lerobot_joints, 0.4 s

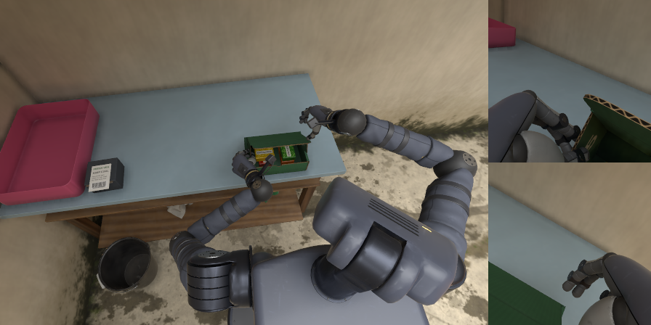R joints 80 42 -71 115 53 -74 68, 560 -79 242, 11 23 -97, 98 13 14, 52, tips 15 13 125, 23 80 126, 7 81 125, -10 41 66, -21 39 59. L joints 26 26 -53 120 -28 -93 124, 549 126 110, 73 -27 -62, -47 -87 -18, 0, tips 23 -38 124, 27 -55 127, 8 -48 123, -10 -43 55, -22 -42 51. Torso joints 653. Base. Camera -15 152 972, 52 -1 -85, -5 -100 -2
{"right_j1.pos": 80.2, "right_j2.pos": 41.6, "right_j3.pos": -70.9, "right_j4.pos": 114.7, "right_j5.pos": 53.0, "right_j6.pos": -74.5, "right_j7.pos": 68.1, "right_grip.pos": 55, "right_thumb_x.pos": 15.1, "right_thumb_y.pos": 13.2, "right_thumb_z.pos": 124.6, "right_index_x.pos": 23.2, "right_index_y.pos": 80.4, "right_index_z.pos": 125.6, "right_middle_x.pos": 6.5, "right_middle_y.pos": 80.8, "right_middle_z.pos": 125.2, "right_ring_x.pos": -9.8, "right_ring_y.pos": 40.6, "right_ring_z.pos": 66.3, "right_little_x.pos": -21.4, "right_little_y.pos": 38.6, "right_little_z.pos": 59.0, "left_j1.pos": 25.7, "left_j2.pos": 26.0, "left_j3.pos": -53.3, "left_j4.pos": 120.2, "left_j5.pos": -27.7, "left_j6.pos": -92.9, "left_j7.pos": 124.4, "left_grip.pos": 0, "left_thumb_x.pos": 22.5, "left_thumb_y.pos": -38.0, "left_thumb_z.pos": 124.3, "left_index_x.pos": 26.9, "left_index_y.pos": -55.4, "left_index_z.pos": 127.1, "left_middle_x.pos": 7.6, "left_middle_y.pos": -48.0, "left_middle_z.pos": 123.1, "left_ring_x.pos": -9.9, "left_ring_y.pos": -43.3, "left_ring_z.pos": 55.5, "left_little_x.pos": -21.8, "left_little_y.pos": -42.0, "left_little_z.pos": 51.0, "t1.pos": 653.3, "forward.pos": 0.0, "left.pos": 0.0, "turn_left.pos": 0.0}

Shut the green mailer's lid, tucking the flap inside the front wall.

{"right_j1.pos": 84.5, "right_j2.pos": 30.7, "right_j3.pos": -75.6, "right_j4.pos": 108.9, "right_j5.pos": 49.6, "right_j6.pos": -80.3, "right_j7.pos": 61.9, "right_grip.pos": 55, "right_thumb_x.pos": 15.8, "right_thumb_y.pos": 13.2, "right_thumb_z.pos": 124.5, "right_index_x.pos": 23.2, "right_index_y.pos": 80.4, "right_index_z.pos": 125.6, "right_middle_x.pos": 6.5, "right_middle_y.pos": 80.8, "right_middle_z.pos": 125.1, "right_ring_x.pos": -9.8, "right_ring_y.pos": 40.6, "right_ring_z.pos": 66.5, "right_little_x.pos": -21.2, "right_little_y.pos": 38.6, "right_little_z.pos": 59.1, "left_j1.pos": 25.9, "left_j2.pos": 26.2, "left_j3.pos": -53.3, "left_j4.pos": 119.9, "left_j5.pos": -26.3, "left_j6.pos": -92.2, "left_j7.pos": 123.7, "left_grip.pos": 0, "left_thumb_x.pos": 19.7, "left_thumb_y.pos": -66.8, "left_thumb_z.pos": 111.2, "left_index_x.pos": 19.2, "left_index_y.pos": -35.0, "left_index_z.pos": 118.8, "left_middle_x.pos": 5.6, "left_middle_y.pos": -40.0, "left_middle_z.pos": 118.9, "left_ring_x.pos": -10.0, "left_ring_y.pos": -42.8, "left_ring_z.pos": 55.6, "left_little_x.pos": -21.1, "left_little_y.pos": -41.2, "left_little_z.pos": 51.5, "t1.pos": 653.1, "forward.pos": 0.0, "left.pos": 0.0, "turn_left.pos": 0.0}
